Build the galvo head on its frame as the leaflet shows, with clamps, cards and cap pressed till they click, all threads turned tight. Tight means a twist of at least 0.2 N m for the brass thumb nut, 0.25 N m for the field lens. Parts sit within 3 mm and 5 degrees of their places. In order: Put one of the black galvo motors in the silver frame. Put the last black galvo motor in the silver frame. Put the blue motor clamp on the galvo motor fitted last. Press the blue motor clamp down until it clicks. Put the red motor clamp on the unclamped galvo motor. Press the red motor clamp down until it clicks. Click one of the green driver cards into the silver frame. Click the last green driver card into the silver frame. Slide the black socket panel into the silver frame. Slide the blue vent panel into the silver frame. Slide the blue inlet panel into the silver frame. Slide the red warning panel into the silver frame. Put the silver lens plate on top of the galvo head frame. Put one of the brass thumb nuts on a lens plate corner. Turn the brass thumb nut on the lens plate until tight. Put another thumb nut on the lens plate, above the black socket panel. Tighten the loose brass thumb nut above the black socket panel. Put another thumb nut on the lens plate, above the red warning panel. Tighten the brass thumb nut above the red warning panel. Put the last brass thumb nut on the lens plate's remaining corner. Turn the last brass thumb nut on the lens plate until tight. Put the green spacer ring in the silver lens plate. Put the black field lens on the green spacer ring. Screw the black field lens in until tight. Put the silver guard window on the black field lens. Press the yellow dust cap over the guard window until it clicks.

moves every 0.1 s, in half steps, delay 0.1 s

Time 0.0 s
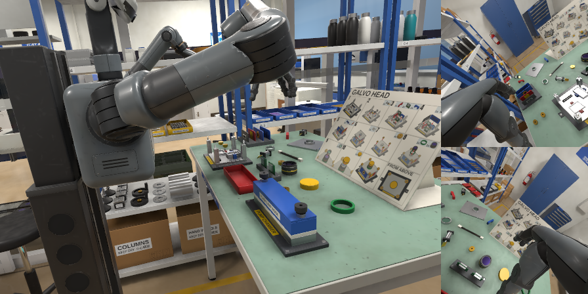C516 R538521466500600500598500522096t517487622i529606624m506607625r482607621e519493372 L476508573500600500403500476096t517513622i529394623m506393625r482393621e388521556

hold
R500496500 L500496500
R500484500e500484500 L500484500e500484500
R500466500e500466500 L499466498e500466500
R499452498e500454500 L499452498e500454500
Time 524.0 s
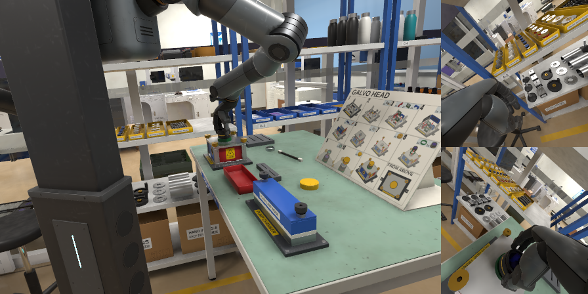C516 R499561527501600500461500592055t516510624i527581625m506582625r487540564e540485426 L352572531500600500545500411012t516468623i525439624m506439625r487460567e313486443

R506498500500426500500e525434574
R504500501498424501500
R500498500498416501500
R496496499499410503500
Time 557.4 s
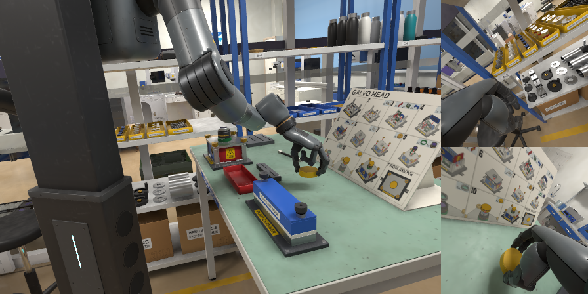C516 R562576448501600500586499449046t516515623i526577625m506579624r487541557e492505387 L352572531500600500545500411012t516468623i525439624m506439625r487460567e313486443

R451454563500470500500e505494494
R440466577500464500500e508500504
R434472585500460500500e512504511
R432474586500460500500e517506516
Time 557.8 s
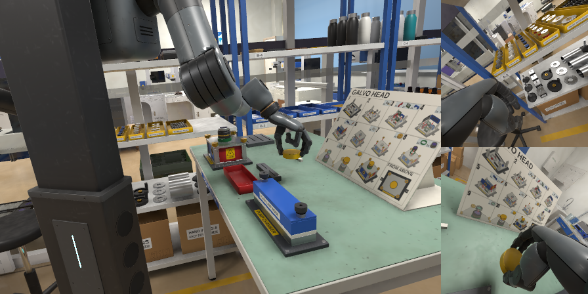C516 R550566462500600500595500470046t516515623i526577625m506579624r487542557e493504385 L352572531500600500545500411012t516468623i525439624m506439625r487460567e313486443

R432476586500460500500t508547483r500501499e519508521
R434476585501460502500e521512527
R434474585501460502500e523514533
R434474585501460502500e522514537
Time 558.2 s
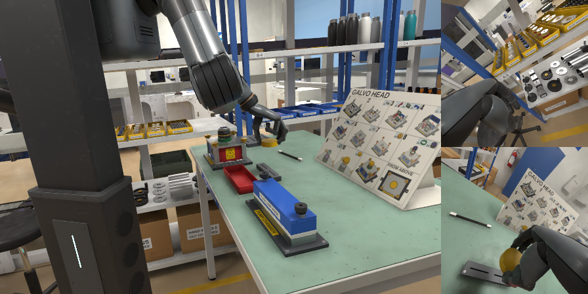C516 R536561480501600500600499499046t518515624i526577625m506579624r486543556e497506390 L352572531500600500545500411012t516468623i525439624m506439625r487460567e313487443

R434474585500460500500e522514543
R434476585502460499500e521516548
R434476585503460501500e520516552
R434474585501460502500e520516559
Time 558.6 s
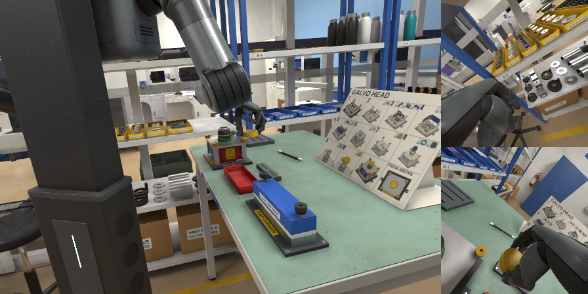C516 R521556499501600500596499529046t518515624i526577625m506578624r486543556e502509399 L352572531500600500545500411012t516468623i525439624m506439625r487460567e313486443

R434474585501460502500e518516564
R434474585501460502500e514514567
R436478583501462502500e512510567
R439482580503464501500
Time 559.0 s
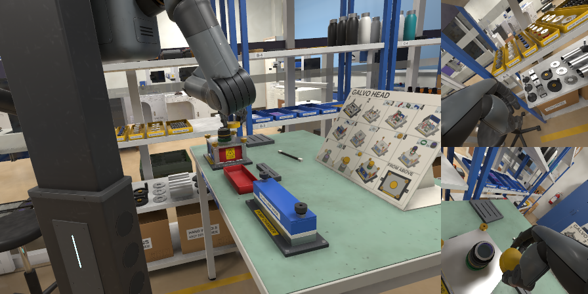C516 R507550517501600500583499556046t518515624i526577625m506578624r486543556e506513413 L352572531500600500545500411012t516468623i525439624m506439625r487460567e313487443

R455490558503472501500
R479496525
hold
hold
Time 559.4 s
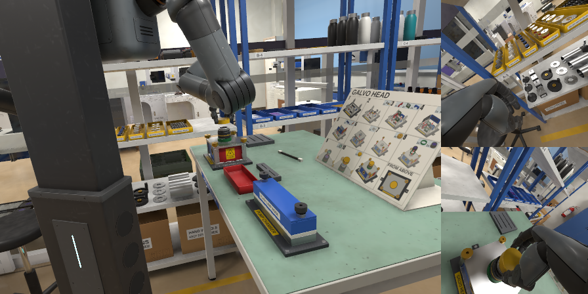C516 R499548527501600501573499568046t518515624i526577625m506578624r486543556e507514423 L352572531500600500545500411012t516468623i525439624m506439625r487460567e313486443

hold
hold
R503510503
R503520503500498500500
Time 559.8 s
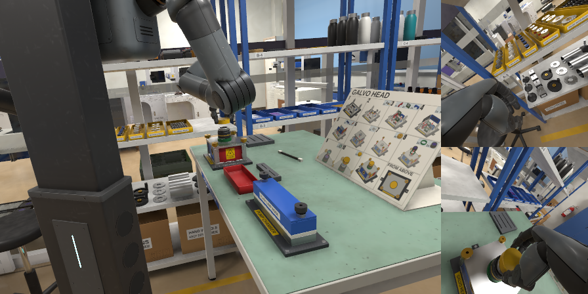C516 R499548527500600501573499568046t518515624i526577625m506578624r486543556e507514423 L352572531500600500545500411012t516468623i525439624m506439625r487460567e313486443

R503528503498498501500
R503530501
R503526501
R500518500
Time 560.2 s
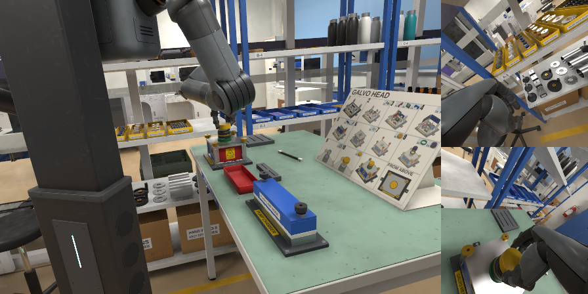C516 R500554527500600500573500569046t518515624i526577625m506578624r486543556e506514423 L352572531500600500545500411012t516468623i525439624m506439625r487460567e313486443

R500510500
hold
hold
R500504500
R500500500
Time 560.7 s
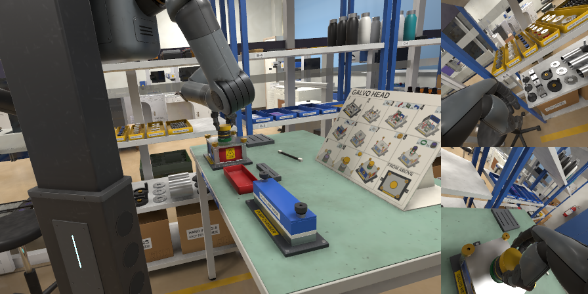C516 R500555528500600501573500569046t518515624i526577625m506578624r486543556e506514423 L352572531500600500545500411012t516468623i525439624m506439625r487460567e313486443

hold
R503502501
Rt505547483
R501502502
R499502503
R497502503
